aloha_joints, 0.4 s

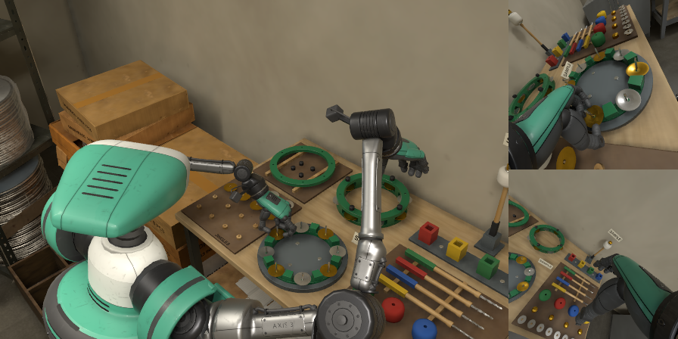R joints 132 59 -75 89 -94 98 -151, 536 -307 417, 0 0 -100, 100 0 0, 96, tips 15 -12 123, 21 106 124, 4 106 125, -13 107 122, -28 104 102. L joints 88 43 -86 93 99 -50 -21, 539 51 20, -10 -8 -99, -41 91 -3, 23, tips 17 -20 107, 16 -73 108, 6 -43 69, -10 -41 61, -22 -40 56. Torso joints 173. Base. Camera -223 -769 1107, 52 61 -60, 73 -68 -6
[1.534, 0.751, -1.504, 1.624, 1.727, -0.867, -0.370, 0.23, 0.017, -0.020, 0.107, 0.016, -0.073, 0.108, 0.006, -0.043, 0.069, -0.010, -0.041, 0.061, -0.022, -0.040, 0.056, 2.300, 1.025, -1.304, 1.555, -1.643, 1.718, -2.627, 1.00, 0.015, -0.012, 0.123, 0.021, 0.106, 0.124, 0.004, 0.106, 0.125, -0.013, 0.107, 0.122, -0.028, 0.104, 0.102, 0.173, 0.000, 0.000, 0.000]

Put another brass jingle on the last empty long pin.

[1.534, 0.751, -1.504, 1.625, 1.726, -0.867, -0.369, 0.29, 0.016, -0.017, 0.107, 0.015, -0.077, 0.108, 0.006, -0.043, 0.070, -0.010, -0.041, 0.062, -0.021, -0.039, 0.056, 2.301, 1.026, -1.304, 1.555, -1.643, 1.719, -2.627, 1.00, 0.015, -0.012, 0.123, 0.021, 0.106, 0.124, 0.004, 0.106, 0.125, -0.013, 0.107, 0.122, -0.028, 0.104, 0.102, 0.173, 0.000, 0.000, 0.000]
